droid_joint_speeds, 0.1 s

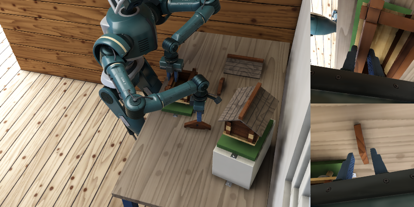R joints 76 41 -81 97 -100 91 38, 475 -184 91, -1 0 -100, 29 -96 0, 36. L joints 103 4 -102 118 -83 74 31, 266 -43 137, 0 1 -100, 99 16 0, 24. Torso joints 382. Base. Camera 924 -1248 1359, -38 59 -71, 88 47 -8

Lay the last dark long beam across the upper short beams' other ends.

[0.00, 0.00, 0.00, 0.00, 0.00, 0.00, 0.00, 0.67, 0.00, 0.00, 0.00, 0.00, 0.00, 0.00, 0.00, 0.71, 0.000, 0.000, 0.000, 0.00]
